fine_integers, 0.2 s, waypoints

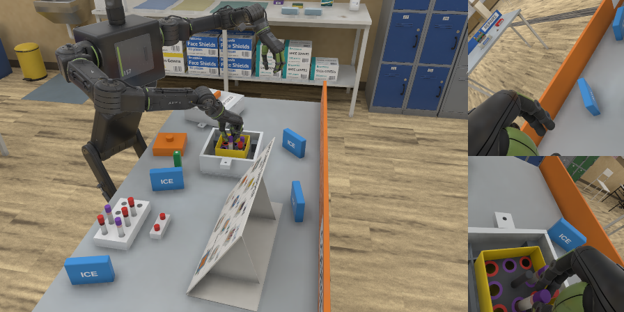R 512 73 132, 2 0 -100, 30 95 1, 10, tips 16 34 125, 24 60 126, 6 59 125, -10 43 56, -22 42 51. L 468 390 296, 0 0 -100, -100 0 0, 30, tips 15 -24 125, 23 -69 126, 6 -69 125, -10 -40 66, -22 -39 59. Base. Camera 1288 -823 865, -53 63 -57, 77 64 -1
51174,7293,13244,4693,30892,66,1048,1552,3414,12461,2368,5980,12571,613,5944,12545,-1008,4269,5586,-2188,4182,5086,46780,38983,29554,-22187,22241,36,2985,1501,-2432,12462,2337,-6910,12591,586,-6925,12526,-987,-4003,6602,-2155,-3943,5945,0,0,0

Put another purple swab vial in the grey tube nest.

51222,7311,11915,4664,30951,76,0,1584,4245,12241,2283,5497,12424,597,5520,12399,-1062,4220,5620,-2154,4180,5090,46771,38989,29555,-22185,22238,46,3040,1513,-2419,12464,2333,-6906,12593,583,-6930,12523,-988,-4004,6604,-2172,-3940,5898,-3,-12,1
